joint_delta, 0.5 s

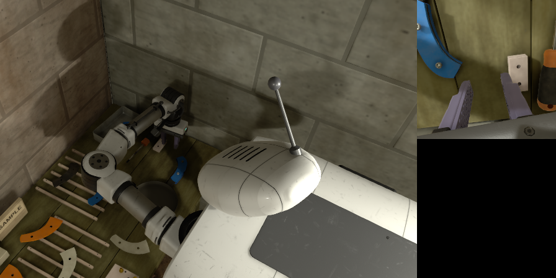R joints 2 96 93 95 -96 -87 -14, 592 -405 62, 1 1 -100, 99 14 1, 37. Torso joints 584. Base. Camera 83 434 1237, 26 -60 -76, -87 -49 9

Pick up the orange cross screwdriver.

R570486504268507485765506 B500500500
